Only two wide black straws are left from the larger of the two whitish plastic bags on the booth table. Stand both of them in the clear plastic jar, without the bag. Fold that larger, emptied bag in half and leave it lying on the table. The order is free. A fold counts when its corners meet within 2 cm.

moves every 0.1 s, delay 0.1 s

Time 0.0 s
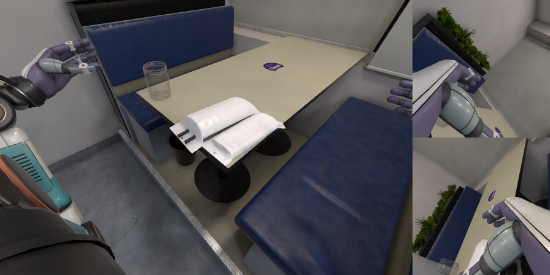C544 R586541318416499554553518583093t515490622i521603619m504605623r487605619l472601598e573597231 L425536359589493546546516413093t515510622i521397619m504395623r487394619l472399598e424609274

hold
Rm500499500
Ri498500500m500485501r500493502l500498501
Ri496500500m500461494r500464501l501481507
Ri495500500m501442477r501441485l504457503
Rm502447465r503437465l509439482
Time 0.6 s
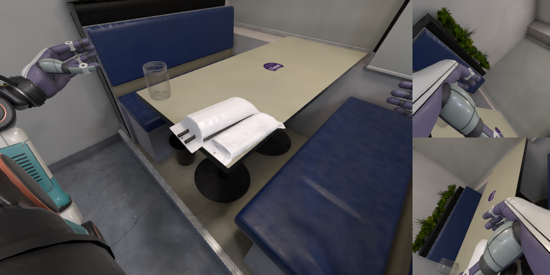C544 R586541318416499554553518583081t515490622i518603619m504569618r487573621l472583605e573597231 L425536359589493546546516413093t515510622i521397619m504395623r487394619l472399598e424609274

Rm502468470r505459461l509450468
Ri499500500r503483470
Rm501497493r501497490l503492483
Rm500499497r500499497l502498494
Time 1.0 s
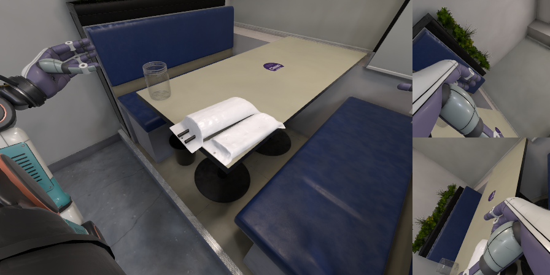C544 R586541318416499554553518583065t515490622i516603619m506537588r491532581l481533574e573597231 L425536359589493546546516413093t515510622i521397619m504395623r487394619l472399598e424609274

Rr500499497 Lm500501500
Rr500499496l501499498 Li498500500m500515501r500508502l500502501
Rr500499498 Li496500500m500539494r500536501l501519507
Rr500500498 Li495500500m501558477r501558485l504543503
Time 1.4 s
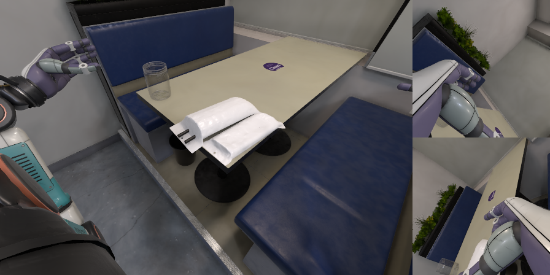C544 R586541318416499554553518583065t515490622i516603619m506536587r491531579l482532571e573597231 L425536359589493546546516413092t515510622i519397619m504410624r487405622l472403601e424609274

Lm502553465r503562465l509561482
Lm502532470r504541461l509550468
Li499500500r503518471
Lm501503493r501505486l503508483
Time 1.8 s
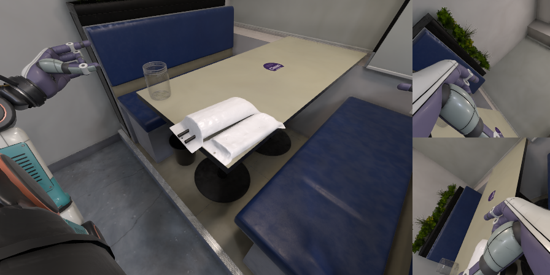C544 R586541318416499554553518583065t515490622i516603619m506536587r491532579l482532570e573597231 L425536359589493546546516413066t515510622i516397619m506462591r490466588l480463583e424609274

Ll502502494
R498501501500500499500t500504500i500497501 L501501500502501501500t500496500i500503501r500501497l501501497
R495502504500499498500t500508500i500494502e503500497 L503503500504502503500t500493500i500506502
R489505509500498496500t500510500i499491503e507498494 L506506499508503506500t500490500i499509503l501500499
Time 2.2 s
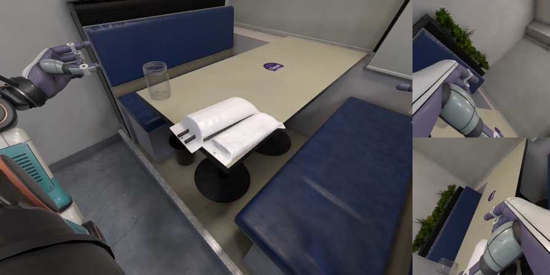C544 R585542319415500553552517583060t515494622i516601619m506536587r491532579l482532570e573597231 L425537359589493544545520413060t515507622i516399619m506463587r491469579l481468571e425610274

R485508514500497493500t500511500i499490503e509497493 L509510499513505509500t500489500i499510503r500500499
R481510517500497492500t500511500i499489502e510496494 L512513500516507512500t500488500i499511502
R479512519500496491500t500512500i500489502e506496499 L514514500517509514500t500488500i500511502
R478512520500496490500t500510500i500489501e500497507 L514514499518509514500t500490500i500511501
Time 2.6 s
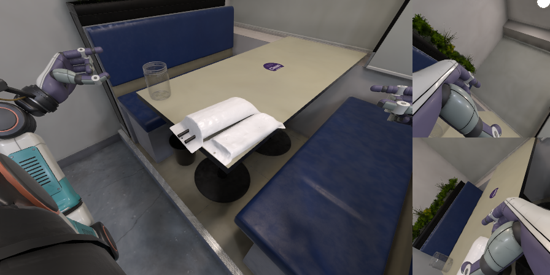C544 R579546325414509549550512586043t515505622i515590622m506536587r491532579l482532570e576596229 L430542358593499536533542415043t515495622i515410622m507463587r491469578l481467571e429611274

R478511520501496490500t500508500i500490501 L514514499519508514500t500493500i500510501
R477512521501496491500t500506500i500490500e501496508 L514515500519508515500t500494500i500510500
R477512520500496491500t500504500i500490500e507493504 L514514499519509515500i500510500
R478512519500496490500t500504500i500492500e505493507 L514514499519509514500t500495500i500508500
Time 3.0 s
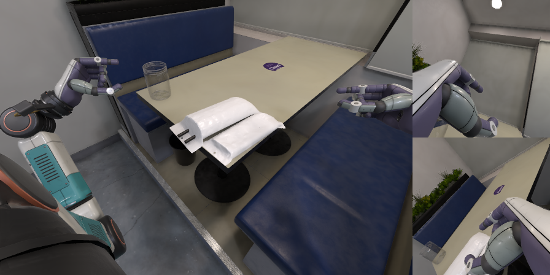C544 R568552336413523543545504589025t515516622i515576623m506536587r491532579l482532570e577593232 L437550357596512523508572431026t515485622i515425623m507463587r491469578l482467571e432611279

R478511520500496490500t500506500i500492500 L514514499519508514500t500494500i500506500
R477512521500496490500t500508500i500491500e501492511 L514514499519508515500t500492500
R477511520500496490500t500508500e506490509 L515514499518508515500t500492500i500502500
R478512519500496491500t500508499i501494499e503490510 L515514498518509514500t500498499i501507499r500500499
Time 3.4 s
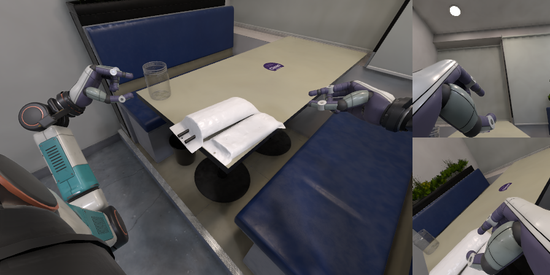C544 R559558343414535538540498592015t515522622i515567623m506536587r491532579l482532570e578591236 L443556357595525518486586452017t515478622i515430623m507463587r491469578l482467571e432610283

R477512520500496491500t500509499i501495499e504489511 L515514499518509514500t501489496i502516497m500502496r500501496l501501497
R476511520501496490500t500510500e505487512 L514514499519508514500t500498500i500499500m499500500r500500499l501500500
R477512519500497490500t500508500i500502500e507485512 L515514498519508514500m500500501
R478512520500497491500t500503500i500501500e505484514 L515513498519509515500m500499502e490495507
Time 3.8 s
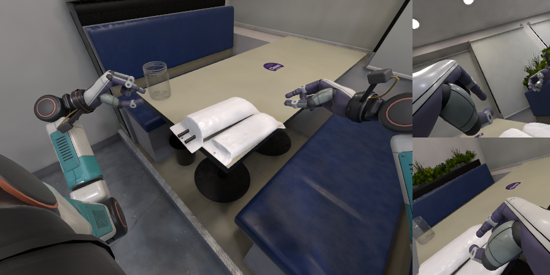C544 R548564353419549532533492594000t515533622i516561622m506536587r491532579l482532570e581584243 L450564356590541515461591484008t515472621i516435623m506464586r491469577l482468570e431607289

R478512520500496490500t500499500i500502501e504483516 L515514498519509515500r500500501e479494500
R476512520500496490500t501509496i501495499m500499498r500499497l500500499e500484518 L515515498518508514500e473493496
R476511519500496490500t500501500i499506501m501500500r500500499l500501500e493487519 L514514497518508514500e476492497
R477512519500496491500t500501501i499503501m500500501 L515514497519508514500e478491499
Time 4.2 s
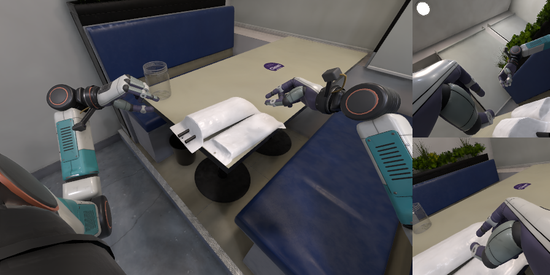C543 R538570362425560527525488596000t516539620i517561622m506536586r491531578l482532570e580577251 L456570355581556518442580516012t515474622i515431623m506464587r491469578l482468571e421604289

R478512520501496491500i499503501m500500501 L516514498519508514500e484492501
R477512519501496490500i500497500l500500501 L516514497518509514500e485492502
R477511519500497490500i501495499 L516514497518509514500e482490501
R477512520500497490500i501495499 L515515497519508514500e487492501
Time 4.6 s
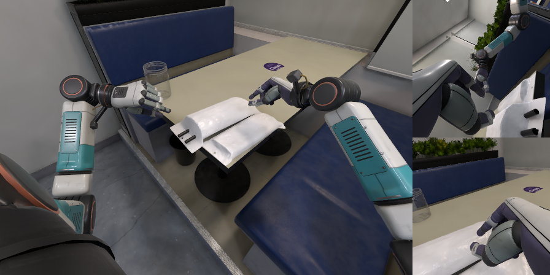C544 R530575370432569523518485597000t515536622i516564622m506536587r491532578l482533570e575574257 L462577355572565524432561541012t515474622i515431623m506464587r491469578l482468571e415601289

R476512520500496490500t501514495i502487497m500500498r500499498l501500499 L515515497519508514500
R476512519500496491500t503527487i504476491m500498496r500499496l501499496e485481520 L515514497518508514500
R478510518501496492500t500498500i499507501m500501500r500499500l501500501e489477519 L515514497518508514500
R484508514501497493500t499493502i499509502m500500501r500500501e490481515 L514514497518508513500
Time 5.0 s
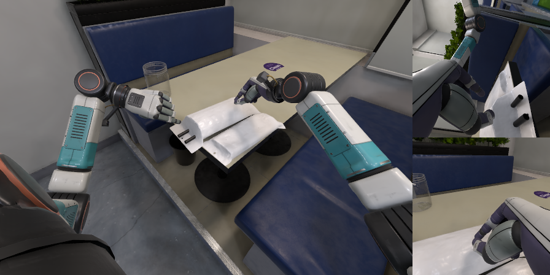C544 R519582380442579519509483598000t516543620i517554620m506536585r491531576l482532568e566565269 L470585354560571537429527565012t515474622i515431623m506463587r491469578l482468571e411599290

R489505509500499495500t499496501i499503501l500501503e492487510 L514513497517508512500
R494503505500500497500t499496501i500500501e496492506 L511511498513506510500
L507507498509504507500
L504503498505502504500
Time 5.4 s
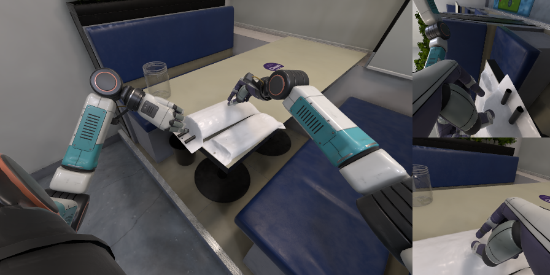C544 R516584382446582518506482598000t515537621i516559622m506536586r491531578l482532570e564561272 L474589353554571546433503574012t515474622i515431623m506463587r491469578l482468571e411598290

L501501499
hold
hold
hold
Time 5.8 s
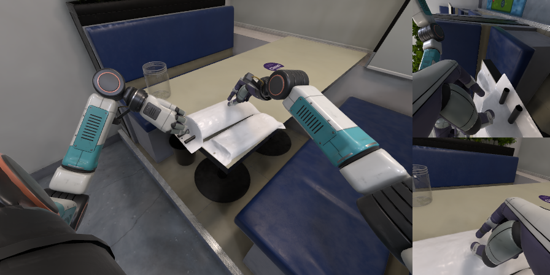C544 R516584382446582518507482598000t515536622i516559622m506536587r491531578l482532570e564561271 L474590353553571547434500575012t515474622i515431623m506463587r491469578l482468571e410598290

R500499499 L500499499
R501501501
R503503505501499500500
R506505509502498499500e496494504
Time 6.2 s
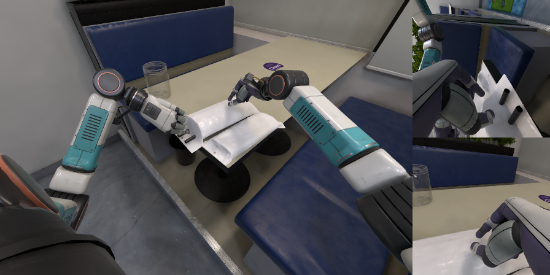C544 R516584383446582518506482598000t515536622i516559622m506536587r491531578l482532570e564561272 L474590353553571547434500575012t515474622i515431623m506463587r491469578l482468571e410598290

R508510511502499499500e496492505
R507515509502499499500e495494504
R504520505502499500500e496499502
R502522501e498502500
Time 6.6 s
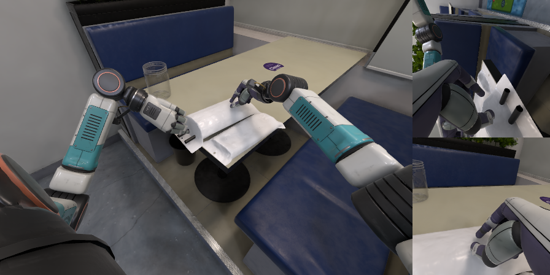C544 R519591387446582520504479598000t515536622i516559622m506536587r491531578l482532570e562559274 L474590353553571547434500575012t515474622i515431623m506463587r491469578l482468571e410598290

R501523499e498503500
R500520500e497502500
R499516500e497502501
R500512500e498501501
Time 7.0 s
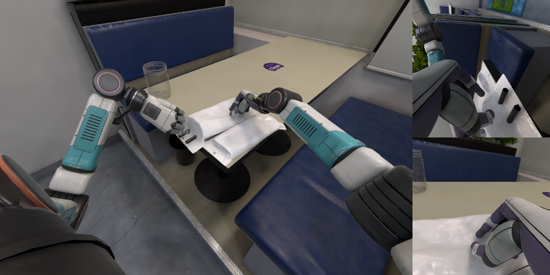C544 R519599387446582520504478598000t515536622i516559622m506536587r491531578l482532570e561559274 L474590353553571547434500575012t515474622i515431623m506464587r491469578l482468571e410598290

R501507499e498500500
R500505499e499499500
Re499499501
Rt499499501
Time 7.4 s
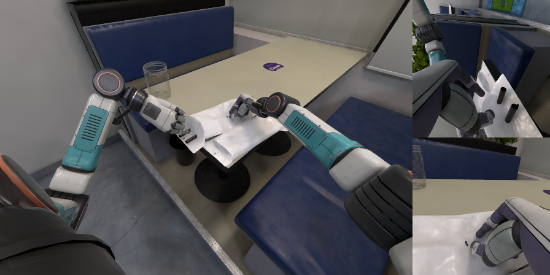C543 R519602387446582520504478598000t516538621i516559622m506536587r491531578l482532570e560560274 L474590353553571547434500575012t515474622i515431623m506463587r491469578l482468571e410598290

Rt499498502
Rt498497502
hold
hold
Rt497496501
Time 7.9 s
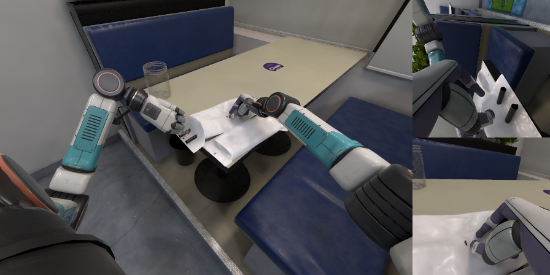C543 R519602387446582520504478598000t516538622i516559622m506536587r491531578l482532570e560559274 L474590353553571547434500575012t515474622i515431623m506463587r491469578l482468571e410598290

Rt497495501 L501501500t500498500i500502500
L503505499t500496499i500503500r500500499
Rt497495501 L506510497500499500500t501491498i501508499m500502496r500501496l501501497
Rt496494501 L509516496500498500500t500499500i500501500m500501500r500500499l501500500
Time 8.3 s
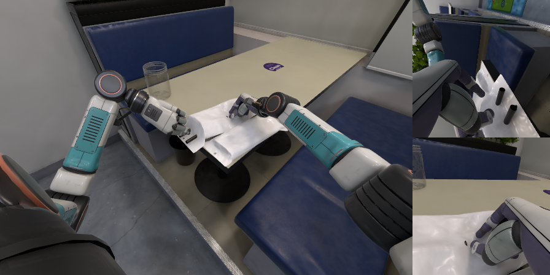C544 R519602387446582520504478598000t516538622i516559622m506536587r491531578l482532570e560559274 L475592353553571547434500575008t515471622i515433623m506464587r491469578l482468571e411598290

L510519496500498500500m500500501l500500501
L508517498m500499502l500499502
Rt496494502 L505513500r500500501
Rt496493502 L503510500
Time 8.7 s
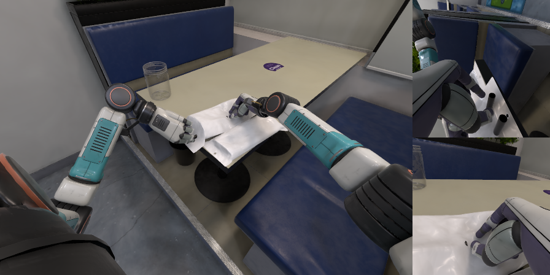C544 R519602387446582520504478598000t516537621i516559622m506536587r491531578l482532570e560559274 L479599352552571548432500573007t515471622i515434623m506464587r492469578l482468570e413601285

L501506500
Rt496493502 L500502501
hold
hold
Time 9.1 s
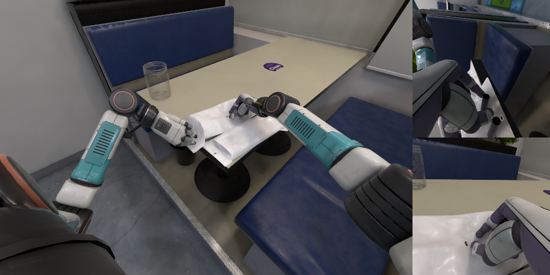C544 R519602387446582520504478598000t516537622i516559622m506536587r491531578l482532570e560559274 L480602352552571548432500573007t515471622i515433623m506464587r492469579l482468571e413602284

Rt495492502 Lt500497500i500503500
Lt500495500i501505499
Lt500495500i501505499
Lt500495500
Rt495491502 Lt500496500i500498500
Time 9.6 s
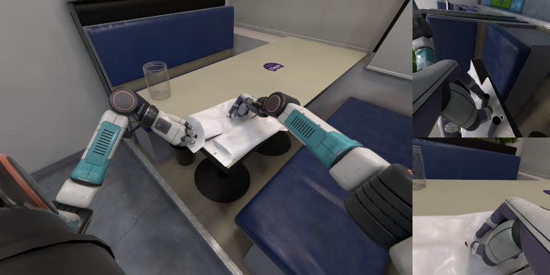C544 R519602387446582520504478598000t515537622i516559622m506536587r491531578l482532570e560559274 L479601352552571548432500573001t515467622i516438622m506464587r492469579l482468571e413602284

Lt500496500i499496501
Lt500496500
Lt499496500
Rt495491502 Lt499496500i500502500
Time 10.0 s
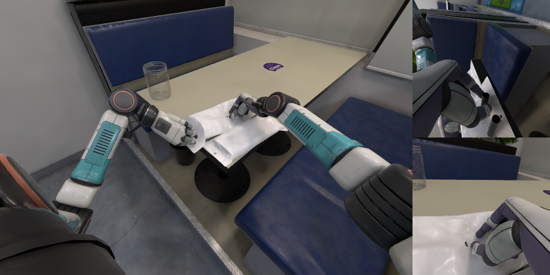C544 R519602387446582520504478598000t515537622i516559622m506536587r491531578l482532570e560559274 L479601352552571548432500573000t515462622i515435623m506464587r492469579l482468571e413602284

Lt500495500i501504500
Rt495490502 Li501505499
Lt500498499i500501500
Lt500494497i500505499m500501498r500500498l501500499
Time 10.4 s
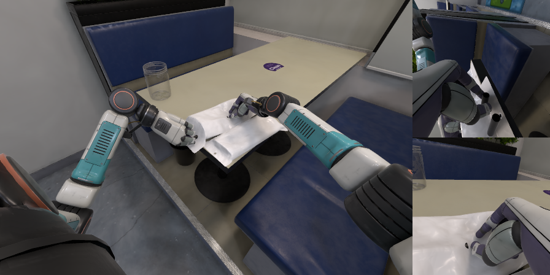C544 R519602387446582520504478597000t515537622i516559622m506536587r491531578l482532570e560559274 L479601352552571548432500573000t515461623i516437622m506463587r492469579l482468571e413602284

Lt501491496i501507499m500502496r500501496l502501496
Lm500502496
Lt500492497m500502496r500501496l502501496
Lt500491497m500502496r500501496l501501496
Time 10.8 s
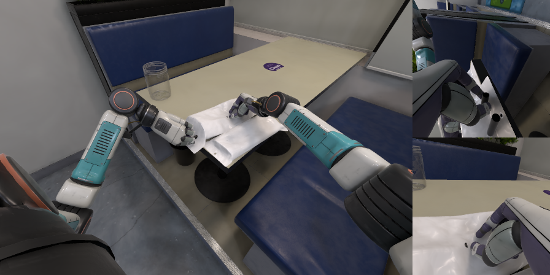C544 R519602387446582520504478597000t515536622i516559622m506536587r491531578l482532570e560559274 L479601352552571548432500573000t516460622i516438622m506464585r492470575l483469567e413602284

Lm500502496r500501496l501501496
Lm500502496r500501496l501501496
Lm500502496r500501496l501500497
Lm501501496r500501496
Lm501501496r500501496l500499498
hold
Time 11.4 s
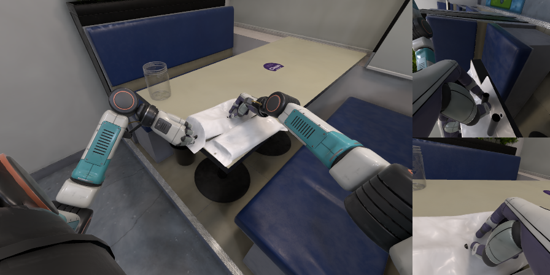C544 R519602387446582520504478597000t515536622i516559622m506536587r491531578l482532570e560559274 L479601352552571548432500573000t515459622i516439622m507465580r492472569l483469560e413602284

Lm500501496r500500497
hold
Lm500501496r500499498
Lt501492497m500501496r500499498
L499500499
L496500496i500506499m500501496r499500497
L492500492
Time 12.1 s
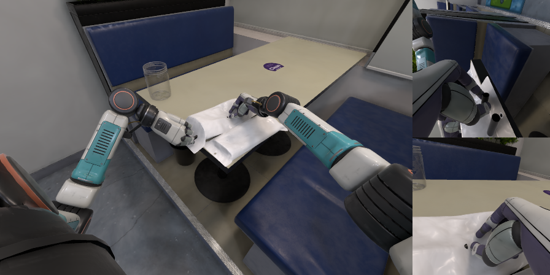C544 R519602387446582520504478597000t515536622i516559622m506536587r491531578l482532570e560559274 L479601352552571548432500573000t515459622i516439622m507466575r492471567l483469559e413602284

L487499487
L482499482
L478499478
L476500477e492502473
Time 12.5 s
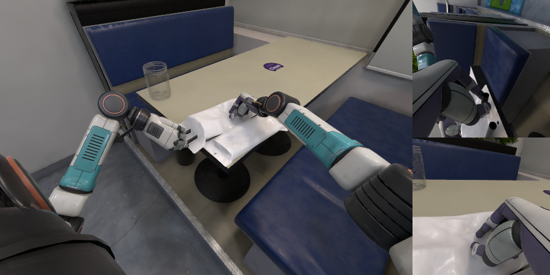C544 R519602387446582520504478598000t515536622i516559622m506536587r491531578l482532570e560559274 L474601347552571548432500573000t515459622i516439622m507467573r492471566l483469559e410602278

L476500477
L477499478
L477499477e479489471
L477500477e478487470
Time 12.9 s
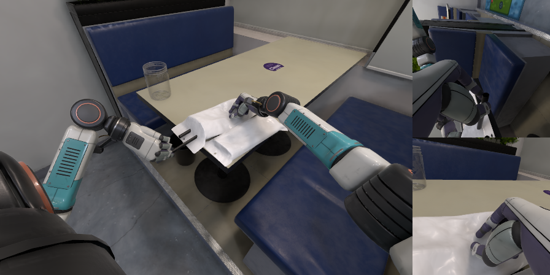C544 R519601387446582520504478598000t515536622i516559622m506536587r491531578l482532570e560559274 L463601337552571548432500573000t515459622i516439622m507467573r492471566l483469559e406602266

L476499477e487491471
L477498478e492493472
L480493481500500500500e486487476
Rt496491502 L483487485499499500500e481483482
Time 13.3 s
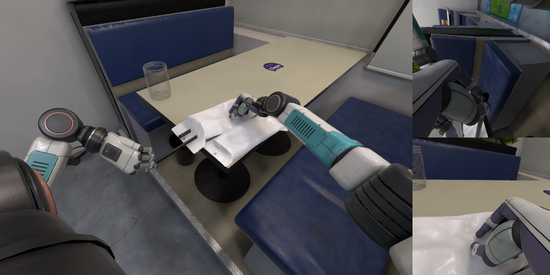C544 R519602387446582520504478598000t515536622i516559622m506536587r491531578l482532570e560559274 L453601327552571549432500573000t515459622i516439622m507467573r492471566l483469559e399597253

L488479492498498498500e484486494
L492471500496495496500
L495463512491490493500
L497458522487485489500
